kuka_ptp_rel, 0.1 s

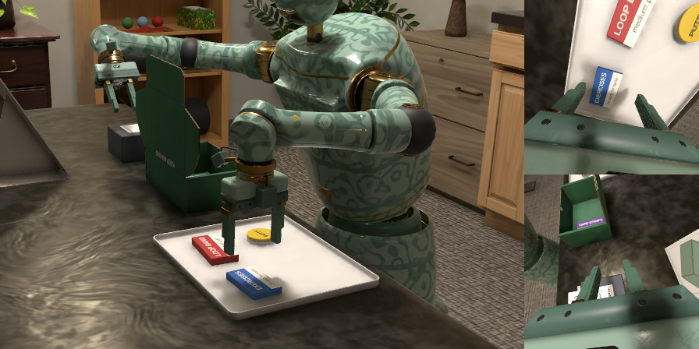R joints 106 70 -67 91 -84 104 -100, 586 -313 824, 0 70 -71, 100 0 0, 40. L joints 122 65 -91 82 130 -115 -29, 621 458 751, 1 -1 -100, -99 -11 0, 89. Torso joints 52. Base. Camera 1227 1575 1294, -46 -83 -31, -88 48 3

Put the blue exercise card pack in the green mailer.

L: PTP_REL {A1 -0.98, A2 -0.10, A3 0.14, A4 -1.58, A5 -0.98, A6 1.55, A7 -3.17}
